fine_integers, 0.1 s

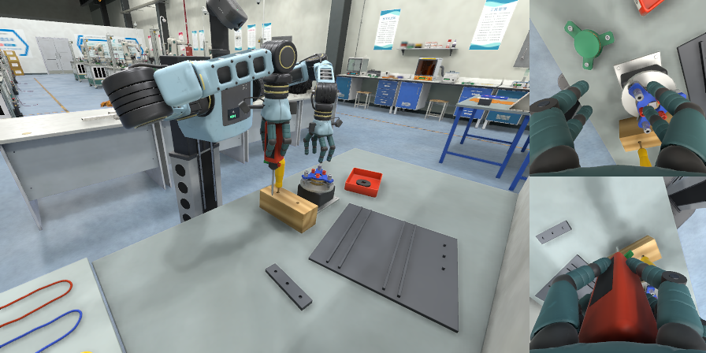R 369 -223 256, 0 1 -100, -65 76 1, 16, tips 19 -15 129, 19 17 130, -19 19 131, -19 -17 130. L 421 68 152, 0 -1 -100, 78 -62 1, 71, tips 19 43 131, 19 -43 131, -19 -43 131, -19 43 131. Base. Camera 610 -782 476, -39 81 -44, 90 44 2
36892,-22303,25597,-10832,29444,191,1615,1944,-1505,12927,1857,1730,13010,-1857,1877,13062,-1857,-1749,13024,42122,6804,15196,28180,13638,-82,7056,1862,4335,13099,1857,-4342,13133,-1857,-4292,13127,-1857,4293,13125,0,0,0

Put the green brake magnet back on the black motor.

36868,-22319,25721,-10828,29443,187,149,1769,1115,11425,1957,-2464,10109,-1757,-2427,10058,-1757,2423,10049,41408,12209,12758,27201,15752,-45,7026,1862,4343,13105,1857,-4361,13138,-1857,-4333,13125,-1857,4390,13111,-1,-2,0
